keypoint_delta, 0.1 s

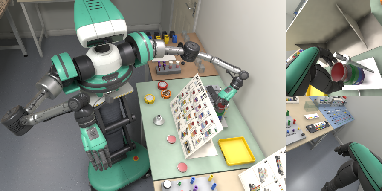R -144 780 446, 0 100 0, 50 0 -87, 96, tips 15 -12 123, 21 106 124, 4 106 125, -13 107 122, -28 104 102. L 492 1050 934, 6 99 -12, 91 0 42, 48, tips 15 -14 124, 24 -78 126, 6 -76 125, -10 -42 56, -22 -42 51. Base. Camera 1188, 1 72 69, 100 -2 0

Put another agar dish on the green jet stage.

R500500500 L498517499486501495513501507t501487498i499507499m500506499r500500500l501501500
